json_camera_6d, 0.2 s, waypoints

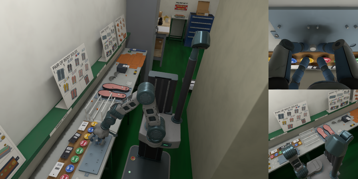R -270 347 1176, -49 67 56, -74 3 -67, 37, tips 0 -29 157, 28 0 157, 0 27 157, -27 0 157. Base. Camera 1855, 5 -82 -56
{"arm": {"position": [-0.270, 0.347, 1.176], "rotation": [0.463, 0.745, -0.481, -0.741, 0.028, -0.671], "gripper": 0.037, "thumb": [0.000, -0.029, 0.157], "index": [0.028, 0.000, 0.157], "middle": [0.000, 0.027, 0.157], "ring": [-0.027, 0.000, 0.157]}, "base": [0.000, 0.000, 0.000]}

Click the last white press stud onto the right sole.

{"arm": {"position": [-0.268, 0.349, 1.177], "rotation": [0.518, 0.649, -0.557, -0.796, 0.128, -0.592], "gripper": 0.039, "thumb": [0.000, -0.029, 0.157], "index": [0.030, 0.000, 0.158], "middle": [0.000, 0.029, 0.157], "ring": [-0.030, 0.000, 0.158]}, "base": [0.000, 0.000, 0.000]}
